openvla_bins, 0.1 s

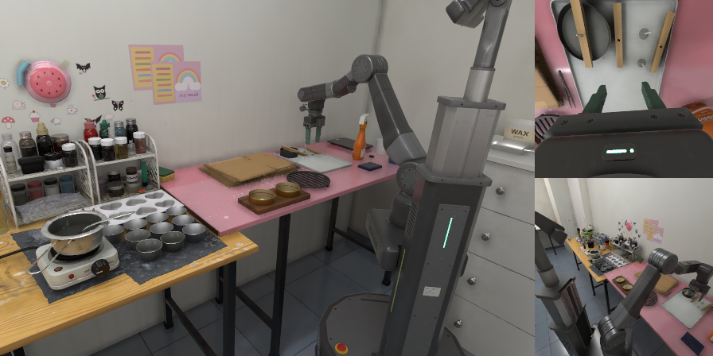R 222 -184 1683, -4 94 35, 73 -21 66, 64. Base. Camera 1292, 5 -93 -36

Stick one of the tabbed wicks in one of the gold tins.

131 124 137 128 130 129 136 128 128 128
